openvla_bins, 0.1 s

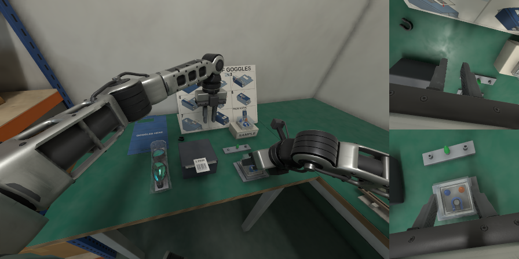R 203 107 444, -12 33 94, 98 -14 17, 57. L 61 -42 544, 2 83 56, 98 -14 17, 25. Base. Head 15 38. Camera 412, 0 -79 -61

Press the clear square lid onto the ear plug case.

128 131 130 128 128 128 118 128 128 128 128 128 128 57 128 128 128 128 128
